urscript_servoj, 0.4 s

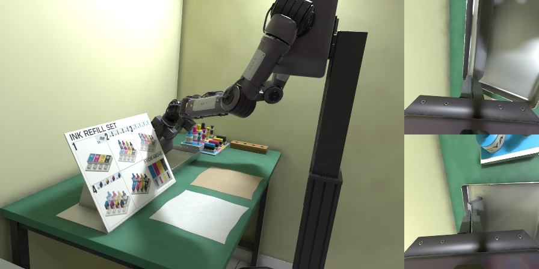R joints 17 12 -29 70 -4 -50 -56, 613 -147 109, 54 0 -84, -84 0 -54, 2. L joints 22 6 -40 65 5 -52 127, 612 64 108, 54 0 -84, -84 -1 -54, 2. Torso joints 945. Base. Camera -45 1200 499, 34 -91 -25, -92 -37 9
servoj([0.2905, 0.2158, -0.5082, 1.2298, -0.0686, -0.8733, -0.9753]) # right
rq_move(249) # right
servoj([0.3758, 0.1024, -0.6945, 1.1289, 0.0861, -0.9050, 2.2085]) # left
rq_move(249) # left
set_torso([0.945])
set_base([0.000, 0.000, 0.0000])

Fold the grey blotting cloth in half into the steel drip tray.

servoj([0.2297, 0.2462, -0.5539, 1.2593, -0.0049, -0.8126, -0.9694]) # right
rq_move(255) # right
servoj([0.3216, 0.1293, -0.7508, 1.1561, 0.1599, -0.8583, 2.2054]) # left
rq_move(255) # left
set_base([0.000, 0.000, 0.0002])
